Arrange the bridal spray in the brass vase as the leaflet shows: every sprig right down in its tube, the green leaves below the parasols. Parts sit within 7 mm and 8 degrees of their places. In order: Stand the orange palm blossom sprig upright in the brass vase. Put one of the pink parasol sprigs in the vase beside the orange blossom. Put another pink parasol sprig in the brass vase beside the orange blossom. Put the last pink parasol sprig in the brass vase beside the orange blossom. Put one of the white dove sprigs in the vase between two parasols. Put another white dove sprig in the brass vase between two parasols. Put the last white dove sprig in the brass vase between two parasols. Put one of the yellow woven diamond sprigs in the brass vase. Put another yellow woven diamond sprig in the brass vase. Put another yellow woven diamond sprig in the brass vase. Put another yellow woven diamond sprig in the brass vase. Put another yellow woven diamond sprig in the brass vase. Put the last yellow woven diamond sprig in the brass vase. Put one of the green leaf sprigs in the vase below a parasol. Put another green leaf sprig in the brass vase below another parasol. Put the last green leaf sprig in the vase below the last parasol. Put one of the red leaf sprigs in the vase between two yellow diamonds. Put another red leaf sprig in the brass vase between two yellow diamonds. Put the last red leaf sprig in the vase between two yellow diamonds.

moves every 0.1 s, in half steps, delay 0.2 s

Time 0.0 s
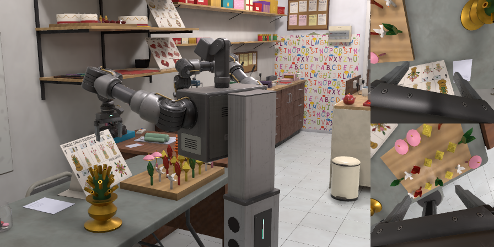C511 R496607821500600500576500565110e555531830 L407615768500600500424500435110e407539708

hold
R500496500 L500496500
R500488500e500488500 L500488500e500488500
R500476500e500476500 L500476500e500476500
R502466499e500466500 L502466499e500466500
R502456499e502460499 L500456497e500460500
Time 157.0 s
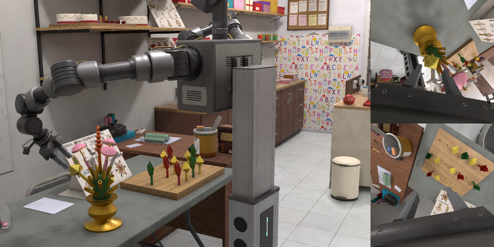C511 R495568843488594531517532407068e556478837 L383613668550577540498455589054e401527621

L469504583477498519500
L483516572481502518500
L491518556485504517500
L495512529492504512500
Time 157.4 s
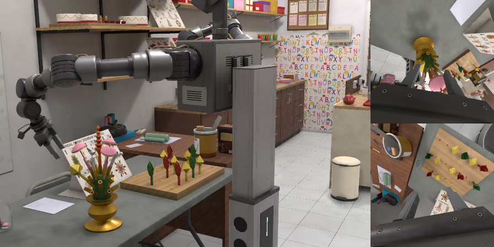C511 R495568843488594531517532407068e556478837 L373608680539587530500468595058e398523632

L497504510
hold
L500500500
hold
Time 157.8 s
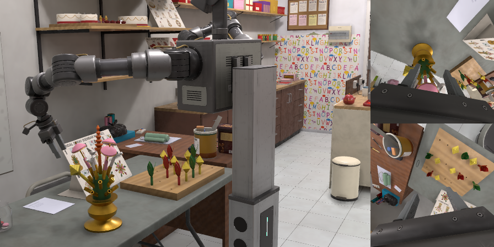C511 R495568843488594530517532407068e556478837 L372611688532592522505475597058e397523638

hold
hold
L501500502
hold
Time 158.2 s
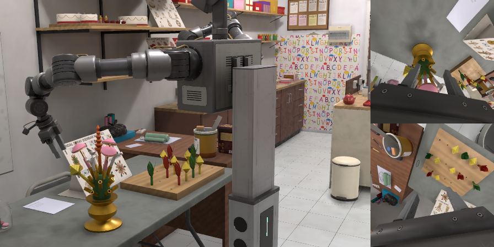C511 R494568843488594530517532407068e556478837 L372611688532592522505475597058e397523638

hold
hold
B500500497
B500500490
B500500480
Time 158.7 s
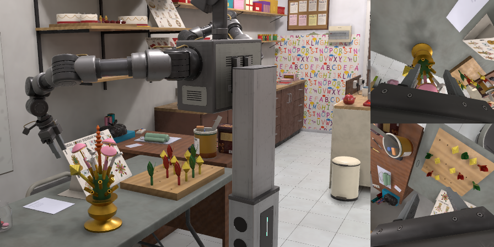C511 R495568843488594531517532407068e556478837 L372611689532592522505475597058e397523638

R504500502 L502498503 B500500470
B500500461
L502498506 B500500453
B500500445
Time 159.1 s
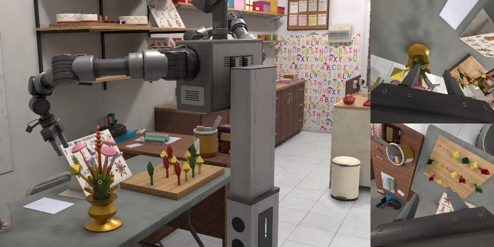C511 R505568846490594531510532406068e564478836 L372611701533592520512475596058e394523647

R503500500 B500500438
R503500500 B500500433
B500500428
R503500500 L503498500 B500500424
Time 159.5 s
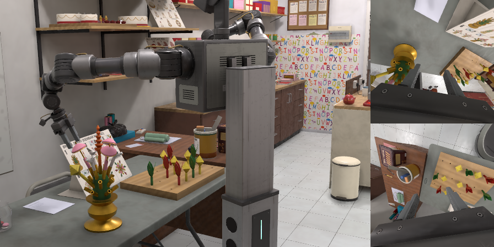C511 R533568851496594533493532406068e588478831 L377611732536592514528475593058e389523672

B500500422
B500500421
L500500500 B500500420
B500500423
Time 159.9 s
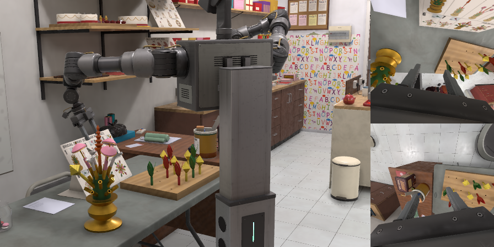C511 R571568850503594533472532410068e619478817 L391611770539592505549475583058e388523709

B500500424
B500500430
B500500434
B500500441
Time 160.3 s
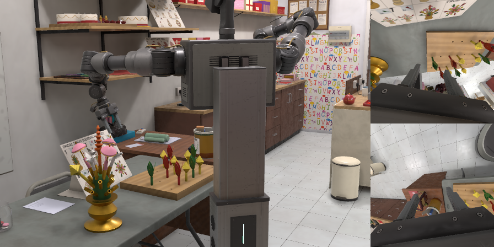C511 R607568839511594531451532419068e647478796 L413611804539592496567475570058e397523746

B500500446
L498500497 B500500454
R497498500 B500500464
B500500473
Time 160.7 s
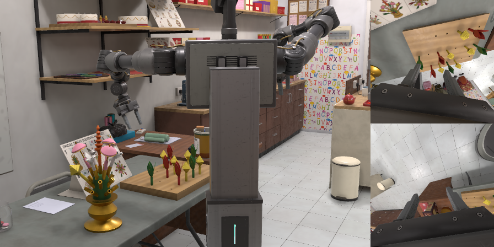C511 R633568826516594529438532429068e664478775 L435611826537592489579475556058e410523773

L497500500 B500500482
R496500501 L494500499 B500500492
L496500498
hold
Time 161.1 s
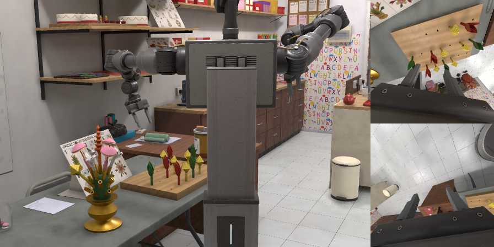C511 R642568819518594527432532434068e671478764 L445611833536592487583475551058e417523784

hold
hold
hold
L518510501502502506500
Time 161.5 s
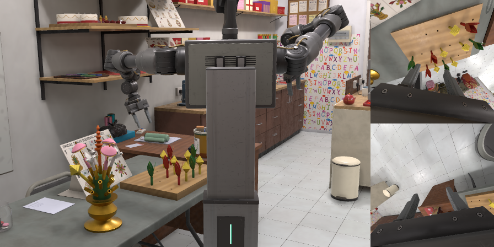C511 R641568819518594527432532434068e671478764 L445611833536592487583475551058e417523784

L538522503506506513500
L562536504508510519500
L581544502509514524500
L590550500510518523500
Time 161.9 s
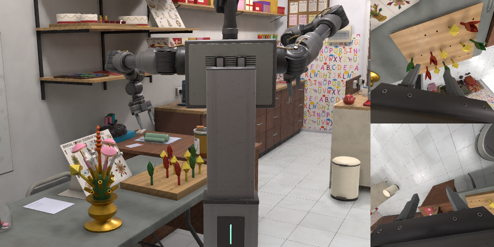C511 R641568819518594527433532434068e671478764 L450614833530595488585479548058e418524785

L588552499512518521500
L586558498512518518500
L581560499512518518500
L569562496511518517500
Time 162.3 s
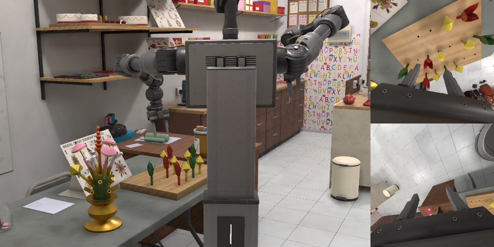C511 R642568819518594527432532434068e671478764 L469625833513599493593490535058e427529792

L554560498510514513500
L533554499506510508500
L516542500502506506500e532520511
L506524501502502503500
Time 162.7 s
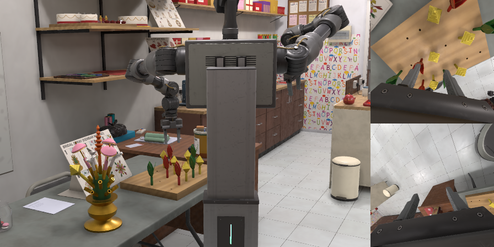C511 R642568819518594527433532434068e671478764 L482638833502600499597498524058e440536798

hold
hold
hold
hold
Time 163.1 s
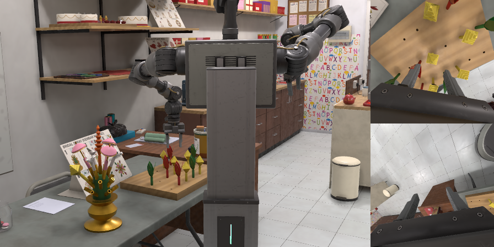C511 R642568819518594527433532434068e671478764 L483643833500600500597500522058e444539800

L500524500
L500550500
L500574500
L500582503
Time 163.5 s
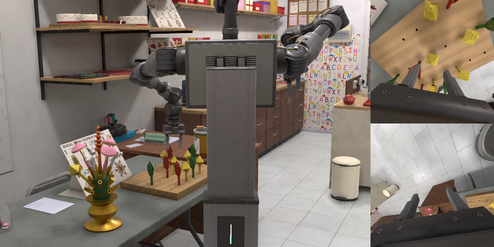C511 R642568819518594527433532434068e671478764 L483646833500600500597500522058e445540800

L500572500
L500554500500500500500
L500536500
L502526499
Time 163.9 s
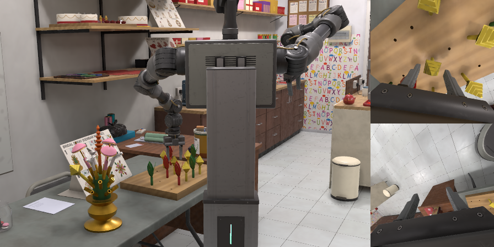C511 R642568819518594527433532434068e671478764 L483661833500600500597500522058e451551799

L499514498
hold
hold
L500500500500500500460
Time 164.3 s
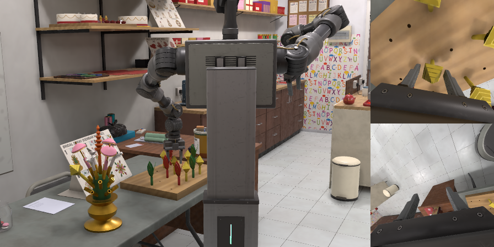C511 R642568819518594527433532434068e671478764 L483666833500600500597500522058e453555798

L500500500500500500460
L500500500500500500460
L500500500500500500460
L500500500500500500461
hold
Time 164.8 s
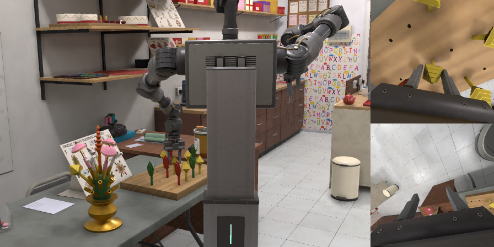C511 R642568819518594527433532434068e671478764 L483666833500600500597500522039e453555798

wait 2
L500484500
L500464500
L500440500
L497422500502502499500
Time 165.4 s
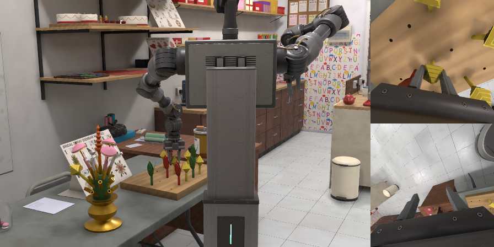C511 R642568819518594527433532434068e671478764 L483665833500600500597500522037e453555798

L490408503503506495500e446430497
L481400508506510488500
L466398515510514484500
L452406520513518482500
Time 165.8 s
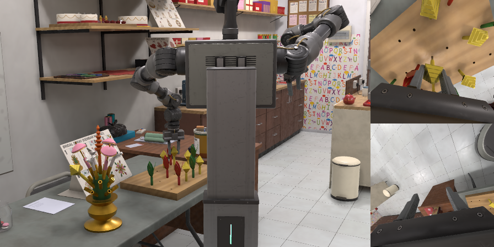C511 R642568819518594527433532434068e671478764 L482650833502600502598498520037e445544799

L444412529517520479500
L439418533518522478500
L441424535518522481500
L447432532515520483500
